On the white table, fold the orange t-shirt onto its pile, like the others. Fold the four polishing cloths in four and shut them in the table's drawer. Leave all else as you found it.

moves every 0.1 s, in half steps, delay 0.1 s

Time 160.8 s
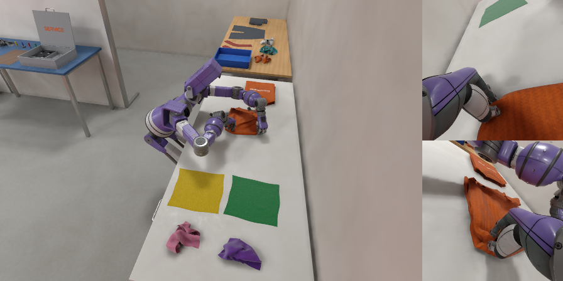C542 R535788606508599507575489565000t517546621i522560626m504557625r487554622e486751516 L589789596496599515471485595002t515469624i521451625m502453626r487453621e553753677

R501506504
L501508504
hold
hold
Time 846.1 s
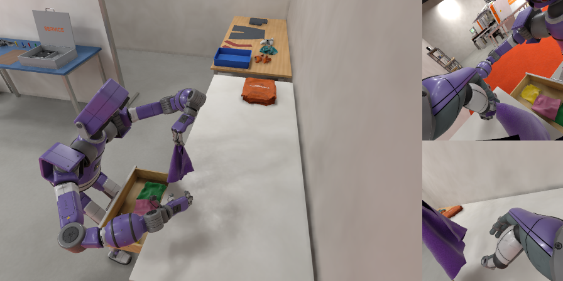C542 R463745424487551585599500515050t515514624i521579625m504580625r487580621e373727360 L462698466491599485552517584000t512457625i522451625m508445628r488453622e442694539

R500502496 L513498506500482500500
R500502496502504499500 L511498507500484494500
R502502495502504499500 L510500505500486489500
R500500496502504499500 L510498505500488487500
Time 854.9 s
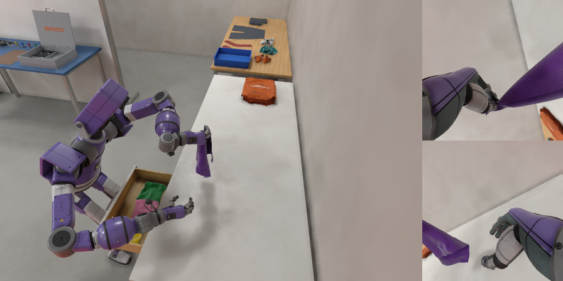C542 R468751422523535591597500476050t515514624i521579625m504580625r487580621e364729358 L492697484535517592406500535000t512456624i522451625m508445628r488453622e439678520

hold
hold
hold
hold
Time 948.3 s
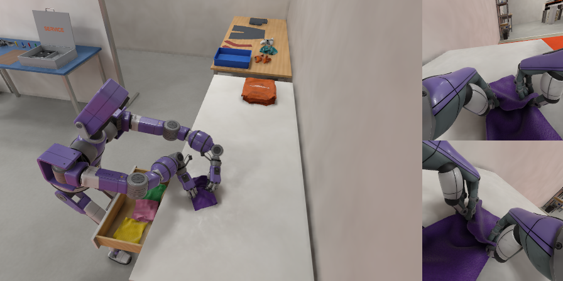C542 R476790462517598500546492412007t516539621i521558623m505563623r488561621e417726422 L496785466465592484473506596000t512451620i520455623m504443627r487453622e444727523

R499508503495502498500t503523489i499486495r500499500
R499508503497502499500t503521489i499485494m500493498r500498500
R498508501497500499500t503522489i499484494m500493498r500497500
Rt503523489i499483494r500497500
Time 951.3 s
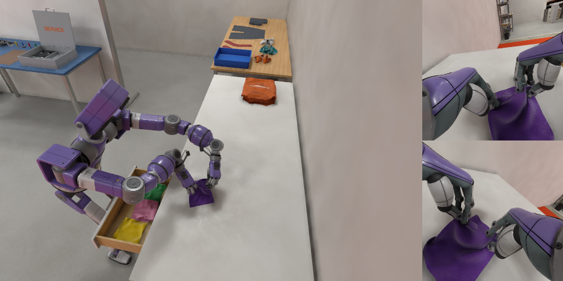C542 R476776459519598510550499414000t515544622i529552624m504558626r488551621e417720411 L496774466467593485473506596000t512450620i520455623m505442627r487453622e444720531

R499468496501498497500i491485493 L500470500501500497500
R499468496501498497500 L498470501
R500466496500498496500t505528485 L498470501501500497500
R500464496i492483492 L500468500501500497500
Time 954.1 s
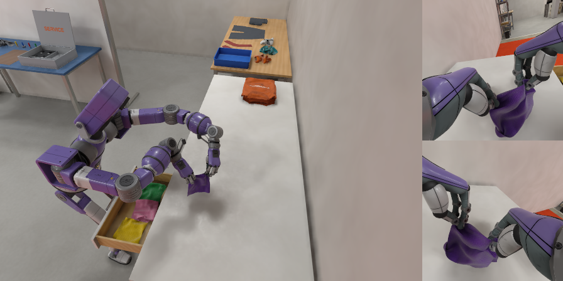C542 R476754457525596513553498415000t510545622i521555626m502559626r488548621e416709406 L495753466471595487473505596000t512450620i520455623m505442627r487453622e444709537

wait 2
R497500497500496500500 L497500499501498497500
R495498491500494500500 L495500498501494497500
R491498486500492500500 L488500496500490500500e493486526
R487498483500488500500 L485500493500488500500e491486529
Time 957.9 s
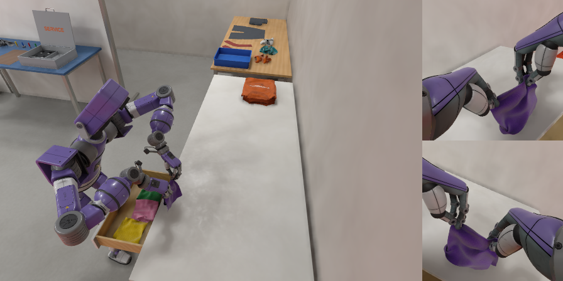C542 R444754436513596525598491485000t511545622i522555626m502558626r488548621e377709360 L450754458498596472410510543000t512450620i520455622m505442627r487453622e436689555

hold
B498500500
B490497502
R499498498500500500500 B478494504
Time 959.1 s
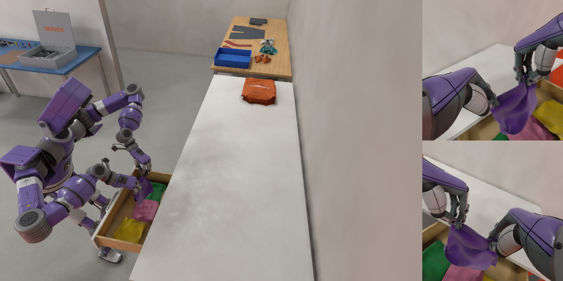C542 R400754442511596526599491491000t511545622i522555626m502558626r488548621e337709363 L404754465500596472408510537000t512450620i520455622m505442627r487453622e384689560

B460489507
B471492506
B484496504
hold
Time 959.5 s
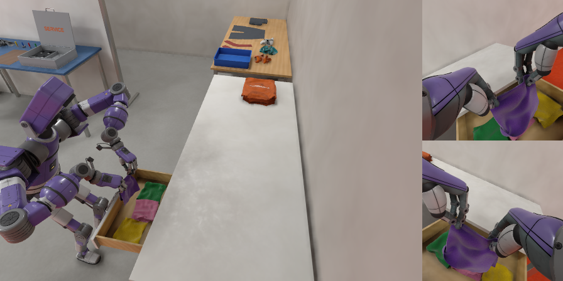C542 R386754443511596526599491493000t511545622i522555626m502558626r488548621e326709363 L390754466500596472407511536000t512450620i520455622m505442627r487453622e368689561

hold
hold
hold
hold
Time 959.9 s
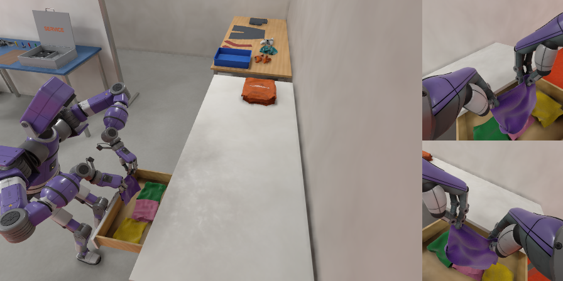C542 R387754443510596526599491493000t511545622i522555626m502558626r488548621e326709363 L391754466500596472407510536000t512450620i520455622m505442627r487453622e369689561

hold
hold
R500500500 L500500500500500500500
hold
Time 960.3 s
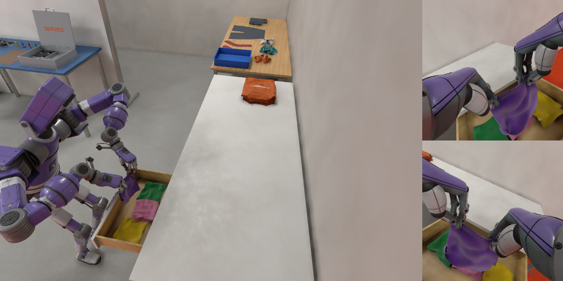C542 R387754443510596526599491493000t511545622i522555626m502558626r488548621e326709363 L391754466500596472407510536000t512450620i520455622m505442627r487453622e369689561

hold
hold
hold
hold
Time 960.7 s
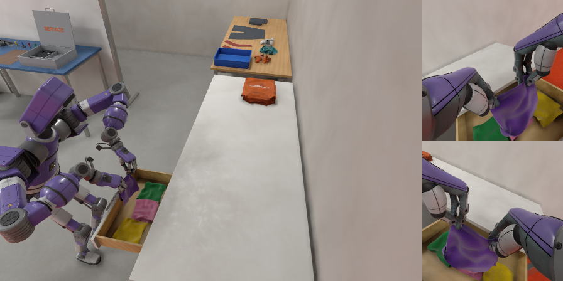C542 R387754443510596526599491493000t511545622i522555626m502558626r488548621e326709363 L391754466500596472407510536000t512450620i520455622m505442627r487453622e369689561

hold
hold
hold
hold
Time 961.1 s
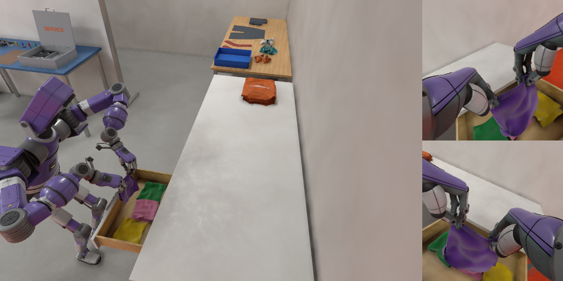C542 R387754443510596526599491493000t511545622i522555626m502558626r488548621e326709363 L391754466500596472407510536000t512450620i520455622m505442627r487453622e369689561

hold
hold
hold
hold
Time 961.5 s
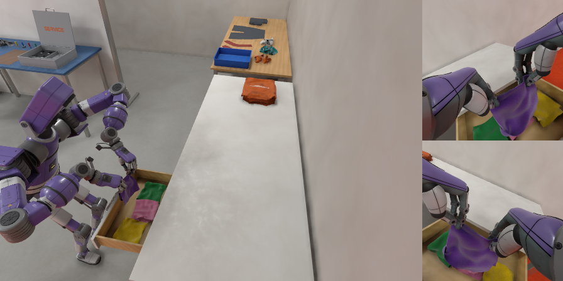C542 R387754443510596526599491493000t511545622i522555626m502558626r488548621e326709363 L391754466500596472407510536000t512450620i520455622m505442627r487453622e369689561

R500504500501500502500 L503506501501500502500
R500510500501500504500 L500510500501500504500
R499516498501500508500 L500518500503500508500
R499522498502500510500 L500522500502498510500
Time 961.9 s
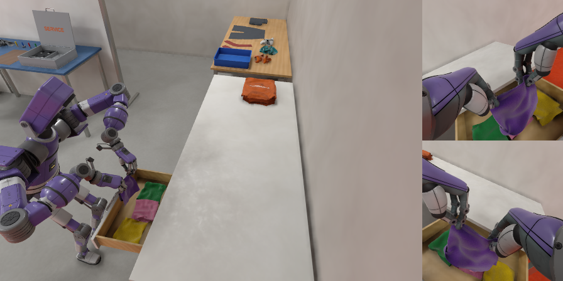C542 R386756443507596527600494493000t511545622i522555626m502558626r488548621e326710363 L391756466497596473407507536000t512450620i520455622m505442627r487453622e369690561

R499526498502500512500 L499528498502498512500
R499530498503500514500 L499530498503500514500
R499530498503500514500 L499530498503500514500
R500528500503500514500 L500530500503500514500e507504489
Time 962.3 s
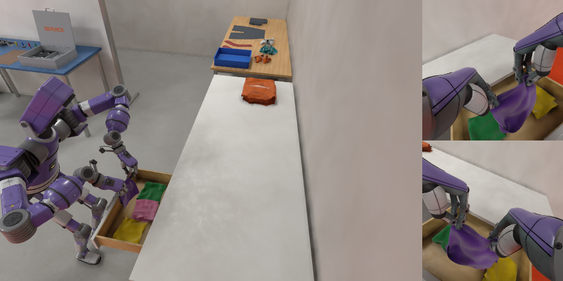C542 R386762443498596528600504493000t511545622i522555626m502558626r488548621e327712363 L390762465488596474406498535000t512450620i520455622m505442627r487453622e371692559

R500528500503500514500 L500530500503500514500e507504489
R497528499503500514500 L500528500503498514500e507504489
R497528499503500514500 L498528501503498514500
R498526501503500514500 L498526501503500514500
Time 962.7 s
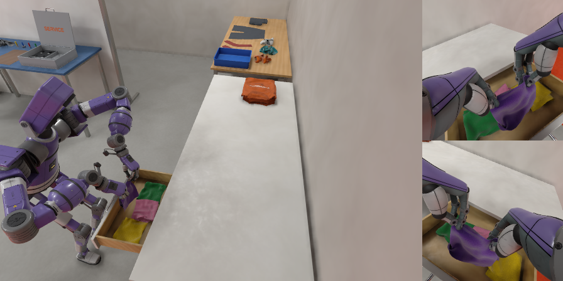C542 R385768443489595530599514493000t511545622i522555626m502558626r488548621e328713364 L390768465478595476407488535000t512450620i520455622m505442627r487453622e372693557

R500526500503500514500 L500526500503500514500
R500524500503500514500 L500524500503500514500
R499524498503500514500 L498524501503500514500
R498524501503500514500 L498526501503500514500
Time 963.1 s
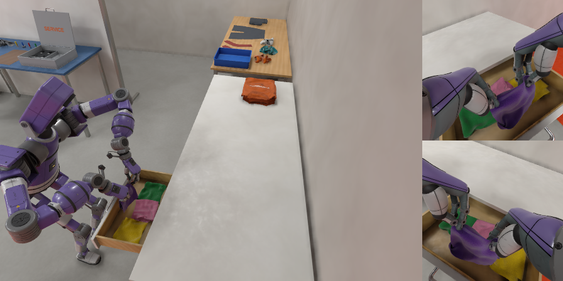C542 R385774443479592532597525493000t511545622i522555626m502558626r488548621e330715366 L389774465468592478409477534000t512450620i520455622m505442627r487453622e374695555

R498524501503500514500 L498526501503500514500
R498524501503498514500 L500524500503500514500e506502487
R499524498503500514500e509502507 L500522500503500514500
R499522498503500514500 L500520500503500514500
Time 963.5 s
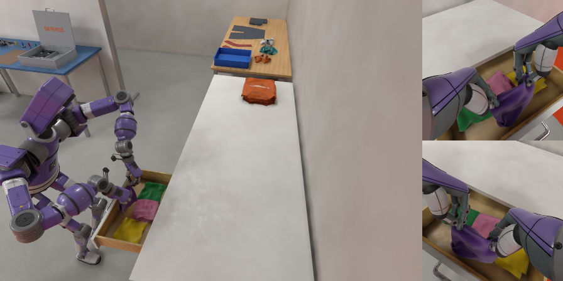C542 R384779443469589534593535494000t511545622i522555626m502558626r488548621e332717367 L388779466459589480412467534000t512450620i520455622m505442627r487453622e375697552

R500516500502500512500 L499518503502500512500
R498518501502500512500 L499518503502500512500
R500512500501500508500 L500512500501500508500
R500508500500500506500m502485493 L500508500500500506500m500516492
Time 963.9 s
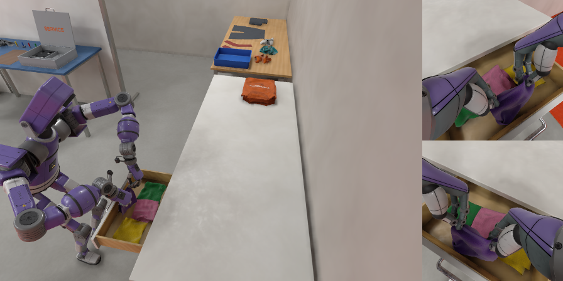C542 R384782444462585536590543495000t511545622i522555626m502558626r488548621e333718368 L388782466452585481415459533000t512450620i520455622m505442627r487453622e376699550

R499504498 L500504500
hold
hold
R500500500
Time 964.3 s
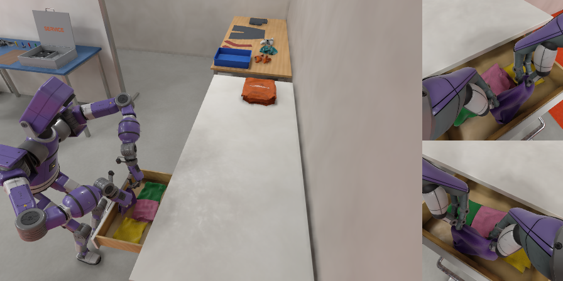C542 R383783443461585536590544495000t511545622i522555626m502558626r488548621e334718369 L388783466450585481416458534000t511450620i520455622m503442627r487453622e376699550

hold
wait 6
L501502502
R500504500 L501506502
R502508499 L501510502
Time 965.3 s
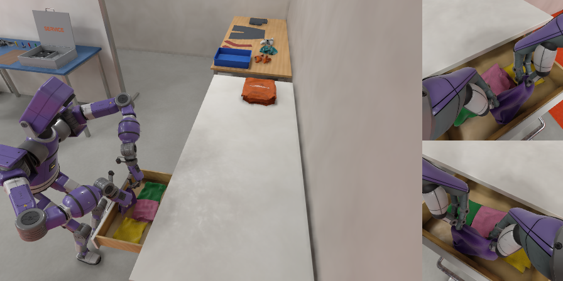C542 R384783444461585536590544495000t511545622i522555626m502558626r488548621e334718369 L388783466450585481416458534000t511450620i520455622m503442627r487453622e376700550

R504514499 L504514500
R506516498 L506516500502500499500
R509516497 L508516499
R513512495 L512512498
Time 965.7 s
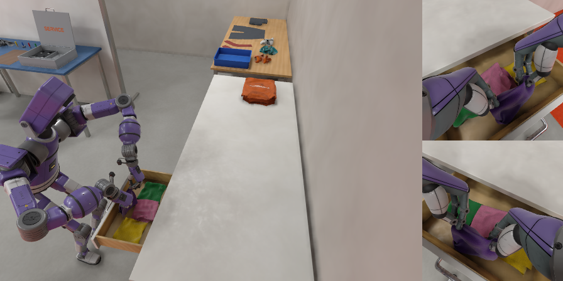C542 R384786444461585536590544495000t511545622i522555626m502558626r488548621e334720369 L389786466451585482416458533000t511450620i520455622m503442627r487453622e377701549

R516506496 L516508498
R519504495 L520504497
R524502495 L524504495
R528502494 L526502497500498500500
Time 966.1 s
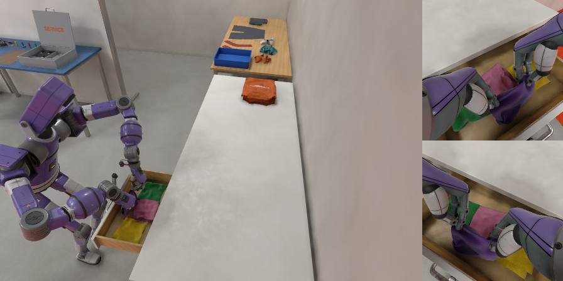C542 R388787443461585536590544495000t511545622i522555626m502558626r488548621e336721371 L392787465451585482416458533000t511450620i520455622m503442627r487453622e377703547

R528502494 L528502496
R525502493 L528502494
R523504494 L524504495e504504488
R526504495499500498500 L525506497499500498500e503502490
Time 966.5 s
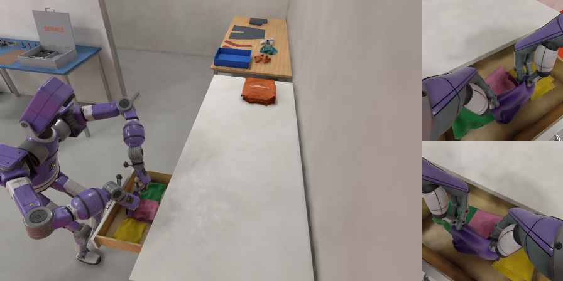C542 R394788442461585536590544495000t511545622i522555626m502558626r488548621e338721373 L398788464451585482415458533000t511450620i520455622m503442627r487453622e378705545

R524506495499500496500 L525506497499500496500e503504490
R522506496500500496500 L522508496500500496500
R521510494500500496500 L520510497500500496500
R521510494499500496500 L520510497
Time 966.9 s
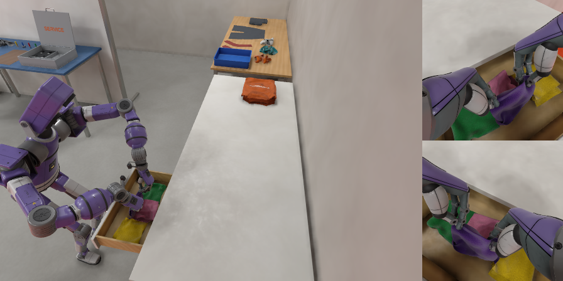C542 R399789441462586535591542495000t511545622i522555626m502558626r488548621e340722375 L403789463452586482415460533000t511450620i520455622m503442627r487453622e379706543

R519510495499500496500 L520510497499500496500
R516508496 L516510498
R511506496500500496500 L512508498
R508504497 L510504498499500498500
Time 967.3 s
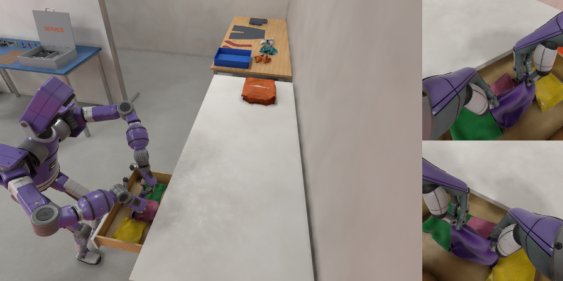C542 R403791440464587535592540495000t511545622i522555626m502558626r488548621e341723376 L407792462454587481414462533000t511450620i520455622m503442627r487453622e379708542

L504502500
R502500499
hold
hold
R499500498
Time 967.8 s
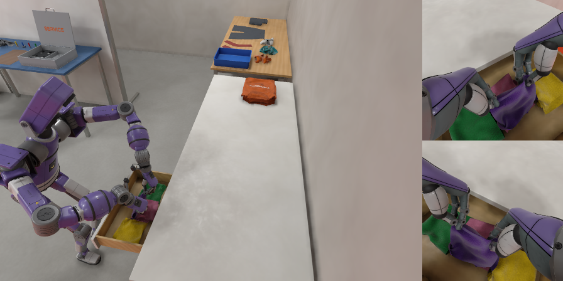C542 R403792440465587535592539495000t511545622i522555626m502558626r488548621e341724377 L408792462455587481414462534000t511450620i520455622m503442627r487453622e379708542

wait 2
R504502499 L504502499501498497500
R506504498499500498500 L506504500
R509508497499500496500 L510508498499500496500
R511510496498500494500 L512510498498500494500
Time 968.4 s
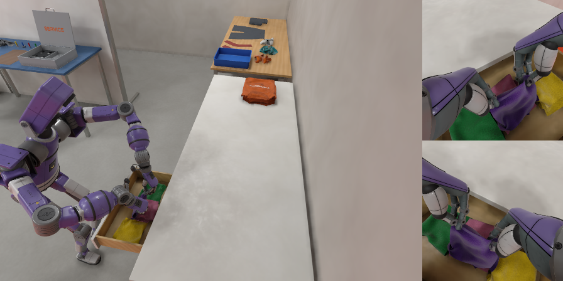C542 R405793440467588534593538494000t511545622i522555626m502558626r488548621e341724377 L409793462456588480413464533000t511450620i520455622m503442627r487453622e379709541

R514512497499500492500 L514512497499500492500
R516514496499500492500 L516514498498500490500
R515514494497500492500 L516516498498500490500
R514514497497500491500 L515516499499500492500
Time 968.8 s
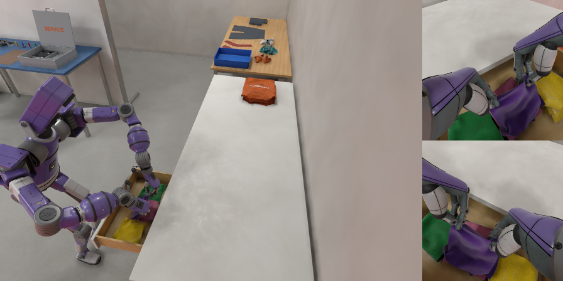C542 R408796439471590533594532494000t511545622i522555626m502558626r488548621e342726378 L412796461462590479411470534000t511450620i520455622m503442627r487453622e380710540

R512516498498500490500 L512516498499500492500
R509516497499500492500 L510516498499500492500e502504493
R508514497499500492500e500502500 L508514499497500491500e500502496
R508514497498500490500 L509514501497500491500
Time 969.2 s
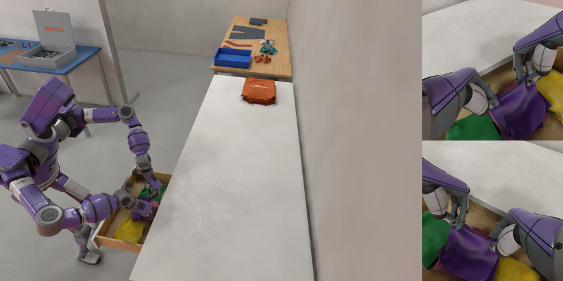C542 R410799438477592532596526494000t511545622i522555626m502558626r488548621e342727378 L415799460468592478409476534000t511450620i520455622m503442627r487453622e380712539

R508512497498502490500 L509514501499498492500
R506516498499500492500 L508516499499498492500
R506518498499500492500 L506516500498500490500
R504520499499500492500 L504518500498500490500
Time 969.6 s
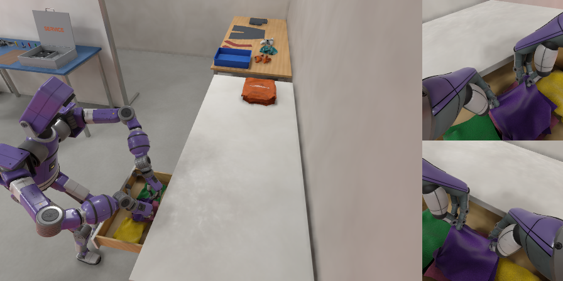C542 R412802438483593531598520493000t511545622i522555626m502558626r488548621e341729378 L417802460474594477408482534000t511450620i520455622m503442627r487453622e380714538

R504520499497500491500 L504520500499500492500
R503522497497500491500 L504522499499500492500
R501522497499500492500 L502522499497500492500
R501520497500500494500 L503520501498500494500
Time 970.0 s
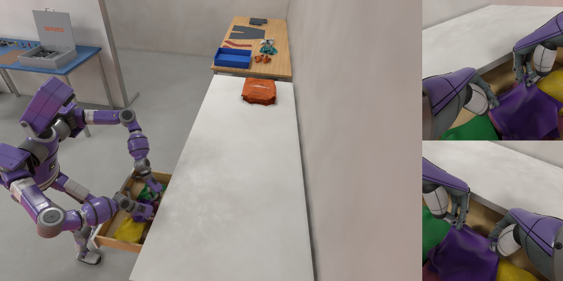C542 R413807438489595530599513493000t511545622i522555626m502558626r488548621e340732379 L417807460479595476407488535000t511450620i520455622m503442627r487453622e379719539

R502516499 L503516501500500494500
R502510499499500496500 L503510501
L501506502
Le501496497
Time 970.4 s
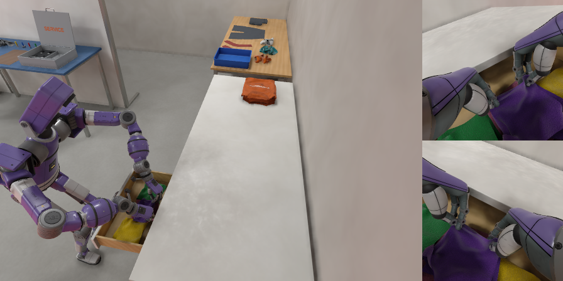C542 R414809438492595529599511493000t511545622i522555626m502558626r488548621e340734379 L418809460482595476407491535000t511450620i520455622m503442627r487453622e379721539

R499500498
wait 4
Rm503486493 Lt508478488
Rt507517491i498486493m502492495r499505501 Lt506488494i500503497m502509494r499495500
R499498498t505496500i499503498m502503498r499514501 L500498500t504510502i501488502m501498497r500489500
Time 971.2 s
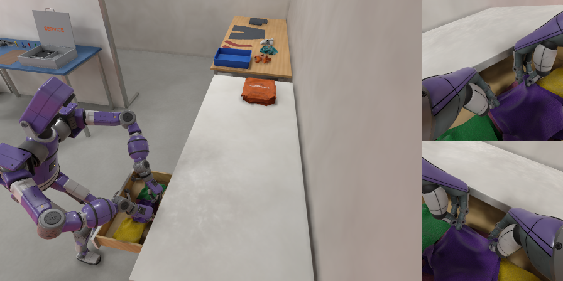C542 R414809438492595529599511493000t511545622i522555626m503558627r488548621e340734379 L418810460482595476407491535000t511450620i520455622m503442627r487452622e379721539

Rt504481503i499513500m501510499r500518500 Lt504525505i501481503m501489499r500481500
Rt505477503i500515500m501510499r501513500 L501496502t504529505i500482503m501489498r500486500
R500498500502502499500t503479502i500513500m500509500r501509500 L500496500t505528505i501480503r501491499
Rt500492501i500505500m500503500r500505500 Lt501510501i500490501m500497500r500494500
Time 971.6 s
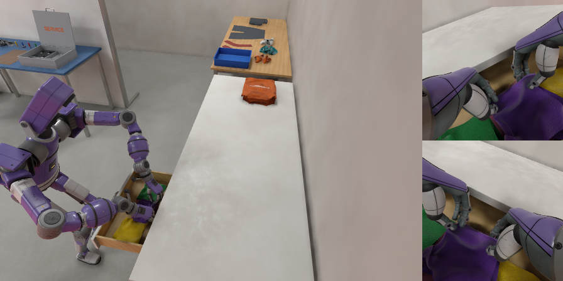C542 R413809437492595529599511493025t515528624i521567625m504568625r488566622e340734379 L418809460482595476407491535022t515472624i521438625m504432625r487435622e379720539

R500498500 L499498498498500501500t500501500
Rt499502500i500499500 Li499499500m500501500
R501498502 L500498500
R501498502
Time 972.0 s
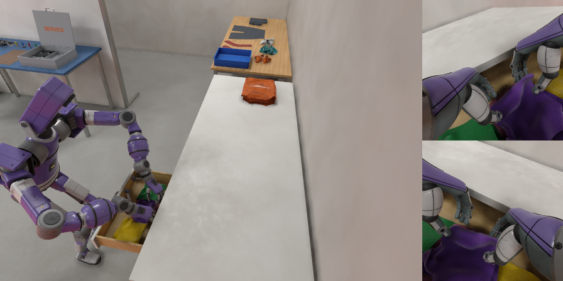C542 R414809437492595530599510492031t515524624i521570625m504569625r487570622e339734379 L418809460482595475407491535031t516476624i521431625m504431625r487431622e379720539

L500498500
R500498500
hold
hold
hold
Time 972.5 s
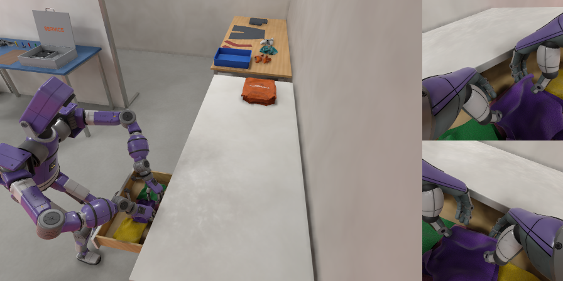C542 R414808438492595530599510492030t515524624i521569625m504569625r487570622e339733378 L418808460482595475407491535030t516476624i521431625m504431625r487431622e379720539

R498494501 L500494500
R498488501 L500488500
R498480501 L499478498
R498474501500498500500 L497472499
R498466501 L498468501
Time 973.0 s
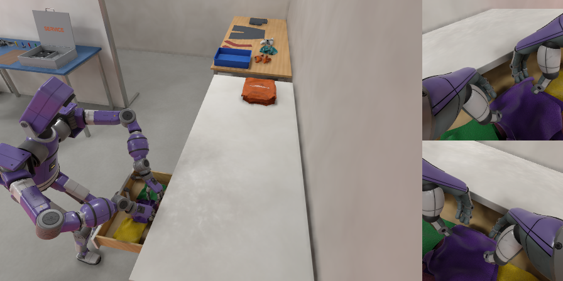C542 R413805438492595530599510492030t515524624i521569625m504569625r487570622e339732377 L418805460482595475407491535030t516476624i521431625m504431625r487431622e379718540

R494462502 L494466502
R492462501 L492462503e500468511
R489464500 L489464504
R485466499 L488466507
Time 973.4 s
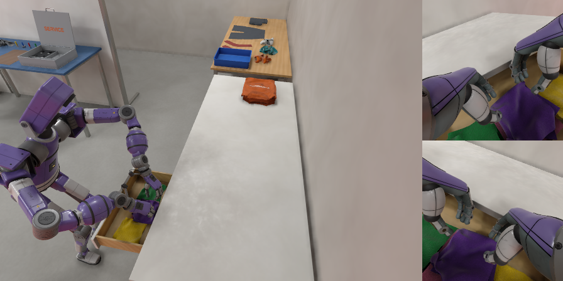C542 R412798438492595530599510493030t515524624i521569625m504569625r487570622e338728375 L416797460482595475407491535030t516476624i521431625m504431625r487431622e379712543

R484464497 L486464507
R484466497e493474488 L486464507
R486464497e493474488 L488462509
R489464498 L490466508
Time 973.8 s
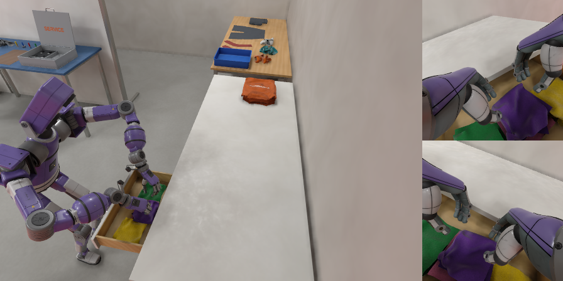C542 R409790437492595530599510493030t515524624i521569625m504569625r487570622e336723372 L413790462482595475407491534030t516476624i521431625m504431625r487431622e378707547

R489464498 L490464508
R490464497 L491462505
R490462497 L491464505e493470511
R490462497 L494464507
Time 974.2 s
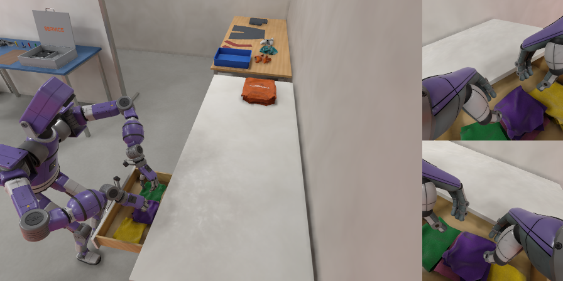C542 R406782437492595530599510493030t515524624i521569625m504569625r487570622e334719369 L411782463482595475407491535030t516476624i521431625m504431625r487431622e376702550

R492464495 L494464507
R492468496 L496466506
R495470498 L496470506
R497476497 L498478505
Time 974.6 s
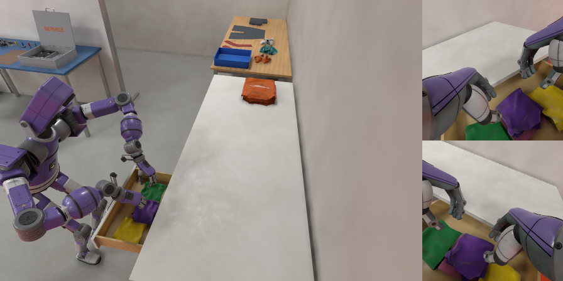C542 R404775436492595530599510493030t515524624i521569625m504569625r487570622e333716368 L410774465482595475407491535030t516476624i521431625m504431625r487431622e375698553

R499484496 L499484503
R499492498
hold
L500500500
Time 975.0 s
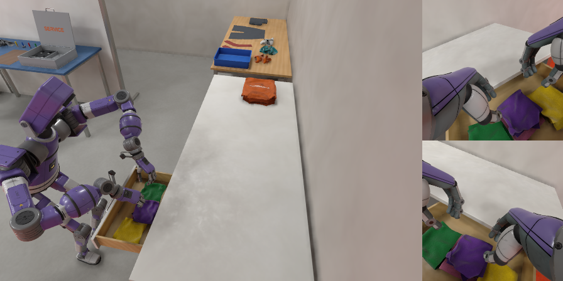C542 R404772436492595530599510493030t515524624i521569625m504569625r487570622e332715367 L410772465482595475407491535030t516476624i521431625m504431625r487431622e374696553

hold
hold
R496500495500498500500 L499500498501500497500t499503500i500497500m500497500r500497500
R493498486 L497500497503500497500
R487496477498496501500 L493502494502498495500r500497500
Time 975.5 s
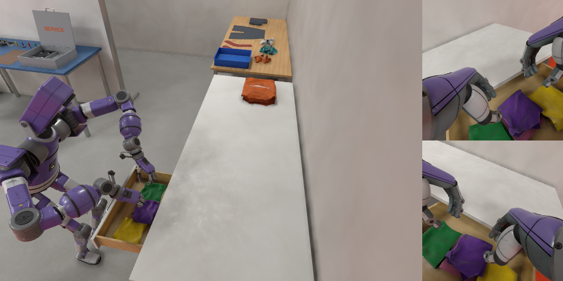C542 R403772434492595530599510494030t515524624i521569625m504569625r487570622e331715366 L410772465483596476406492534034t515478624i521429625m504429625r487428622e375696553

R485494469497496499500 L495504491504498492500t500501500
R480494463499494498500 L492508490504498492500
R478494457499494498500 L489510487505496492500
R478494457497492499500 L488512485505496490500e508502480
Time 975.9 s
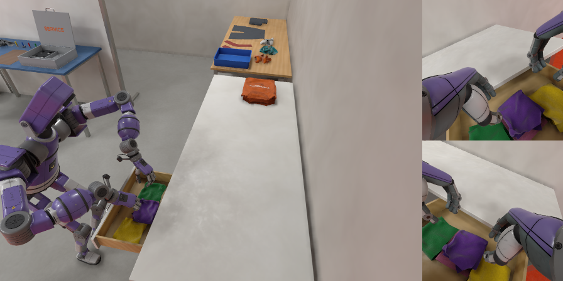C542 R399770427492596528600509498030t515524624i521569625m504569625r487570622e324714362 L408773463489597479405496532036t515479624i521428625m504428625r487427622e376697550

R478494459498492501500e465490481 L488512485505496490500
R477496461500494500500 L486514484505496490500
R479496461499494498500 L487516481505496490500
R477500460497492499500 L484520480505496490500
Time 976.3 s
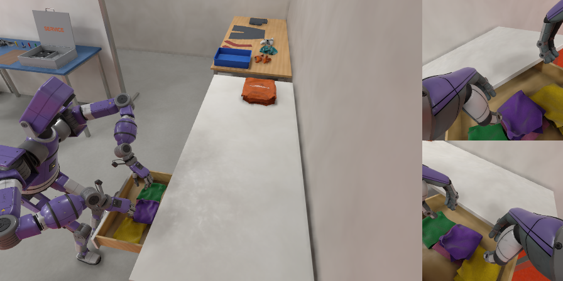C542 R394769418491596527600509503030t515524624i521569625m504569625r487570622e315713357 L406776460497598482404502529036t515479624i521428625m504428625r487427622e378699545

R479498461497492499500 L484518480505496490500
R479500461499492498500 L481524477506494487500
R477500461502492499500 L480526475506494487500
R477500461502492499500 L476532470506494487500
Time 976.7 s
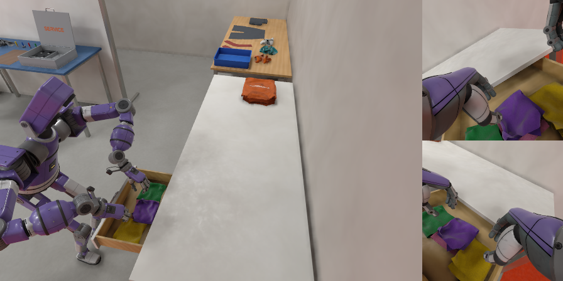C542 R390769410491596526599507509030t515524624i521569625m504569625r487570622e307713354 L402781455506599486404510526036t515479624i521428625m504428625r487427622e380704537

R477500461501494497500 L474536469508492486500e509530433
R480502463501494497500 L474540469508492486500e507532431
R481500466501492497500 L476538470508492486500
R483500472499492498500 L478540476508494486500e498548443
